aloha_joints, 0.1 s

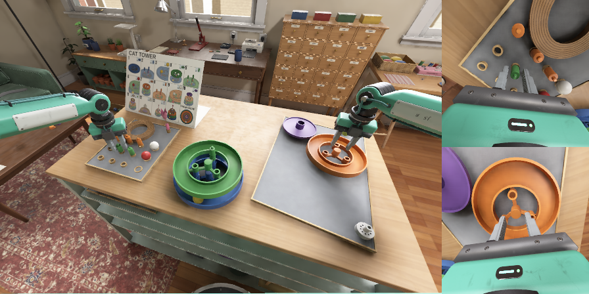R joints 95 61 -104 85 -87 80 -130, 628 -462 72, 1 1 -100, -44 -90 -1, 42. L joints 97 54 -112 84 95 -74 49, 648 409 40, 0 1 -100, 34 -94 -1, 31. Torso joints 626. Base. Camera 137 0 559, 70 0 -71, 0 -100 0
[1.689, 0.937, -1.949, 1.465, 1.664, -1.298, 0.851, 0.28, 1.656, 1.070, -1.807, 1.490, -1.510, 1.397, -2.274, 0.38, 0.626, 0.000, 0.000, 0.000]

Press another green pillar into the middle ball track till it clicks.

[1.688, 0.936, -1.949, 1.465, 1.664, -1.298, 0.851, 0.00, 1.656, 1.070, -1.807, 1.489, -1.510, 1.397, -2.274, 0.38, 0.626, 0.000, 0.000, 0.000]
